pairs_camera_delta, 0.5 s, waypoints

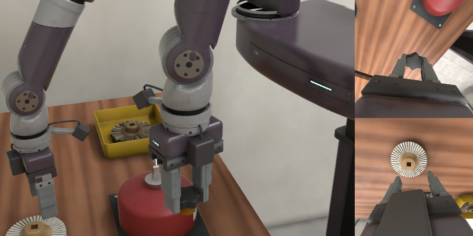R -254 155 989, 3 88 47, -46 -41 79, 70. L 14 116 774, 1 89 46, 84 -26 48, 40. Base. Camera 674, -2 -89 -46

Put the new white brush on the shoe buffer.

R: position x=-5 y=+9 z=-15 rotation rx=-0.4 ry=-0.1 rz=+0.2 | L: position x=+0 y=+0 z=+0 grip=-10 | base forward=+0 left=+0 turn_left=+0.0
